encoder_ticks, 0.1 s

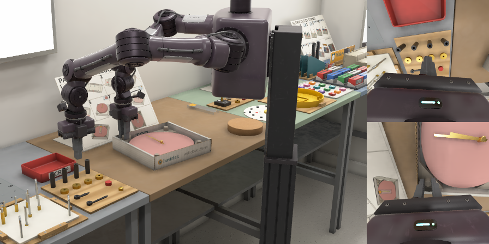R joints 91 13 -114 84 -66 3 101, 484 -36 57, 0 0 -100, -87 50 0, 17. L joints 103 41 -124 83 -65 12 -91, 543 283 102, 0 0 -100, -68 -74 0, 0. Torso joints 816. Base. Camera -104 1829 802, 18 -93 -33, -98 -19 1
3086,2200,751,3008,1294,2087,3201,17,3216,2519,638,2997,1303,2184,1015,0,816,0,0,2048

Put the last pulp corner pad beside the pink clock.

3074,2197,746,3000,1303,2079,3197,0,3216,2519,638,2998,1303,2183,1016,0,816,0,0,2048
